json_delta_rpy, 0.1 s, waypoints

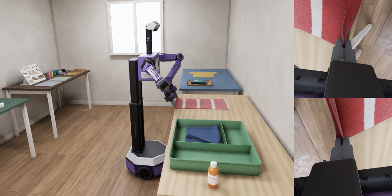R 315 -138 30, 47 1 -88, 88 0 47, 3. L 313 162 30, 47 0 -88, -88 0 -47, 4. Base. Camera 509 -2421 831, -19 93 -30, 98 19 -4

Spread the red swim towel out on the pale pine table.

{"right": {"position": {"x": -0.6, "y": 1.0, "z": -5.2}, "rotation": {"roll": 0.0, "pitch": 0.1, "yaw": 0.0}, "grip": 0.00}, "left": {"position": {"x": -1.6, "y": 1.4, "z": -2.5}, "grip": 0.00}, "base": {"forward": -0.1, "left": 0.0, "turn_left": 0.0}}
